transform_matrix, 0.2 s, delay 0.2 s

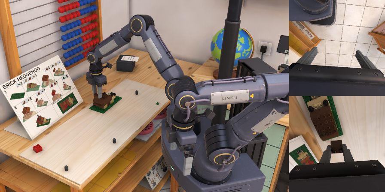R 387 -560 121, 0 1 -100, -54 84 0, 30. L 241 270 337, 0 0 -100, 0 100 0, 110. Base. Camera 564 1016 1021, -23 -83 -50, -97 26 1
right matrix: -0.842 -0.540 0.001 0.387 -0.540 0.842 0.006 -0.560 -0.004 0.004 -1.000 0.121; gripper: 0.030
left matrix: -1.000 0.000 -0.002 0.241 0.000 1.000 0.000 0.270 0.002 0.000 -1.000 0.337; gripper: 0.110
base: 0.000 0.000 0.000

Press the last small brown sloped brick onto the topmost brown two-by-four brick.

right matrix: -0.701 -0.714 -0.001 0.369 -0.714 0.701 0.002 -0.626 -0.001 0.002 -1.000 0.119; gripper: 0.000
left matrix: -1.000 0.000 -0.001 0.241 0.000 1.000 0.001 0.269 0.001 0.001 -1.000 0.337
